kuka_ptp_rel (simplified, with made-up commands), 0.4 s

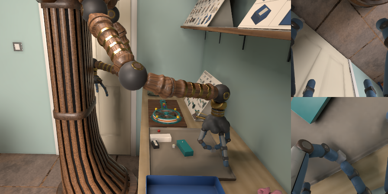R joints 63 58 -98 82 59 -79 15, 669 -430 43, 0 0 -100, 99 15 0, 15, tips 0 -18 162, 127 0 172, 0 17 162, -129 0 170. L joints 15 27 131 118 -20 -100 -63, -117 518 1, 0 0 -100, 0 -100 0, 195, tips 0 110 179, 110 0 179, 0 -110 179, -110 0 179. Torso joints 508. Base. Camera 337 -1375 611, 0 95 -31, 100 1 2

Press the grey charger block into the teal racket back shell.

R: PTP_REL {A1 0.63, A2 0.93, A3 0.78, A4 2.57, A5 0.55, A6 -2.02, A7 0.79}
R: GRIP(0.6)
R: SET_ring({ring_x 1.0, ring_y 0.0, ring_z 0.7})
L: PTP_REL {A1 0.03, A2 -0.04, A3 -0.02, A4 -0.05, A5 0.03, A6 0.00, A7 0.01}
